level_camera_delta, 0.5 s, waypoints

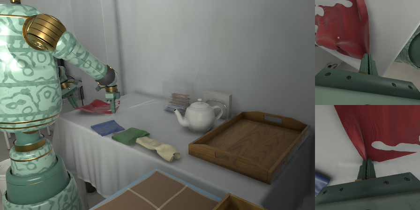R -279 482 1391, 0 100 1, 9 -1 100, 2. L -503 440 1400, 28 95 10, -45 22 -87, 2. Base. Camera 495, -1 31 95, 100 5 0

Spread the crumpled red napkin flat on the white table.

R503477496501505499498 L502485511487500496499 B500500500
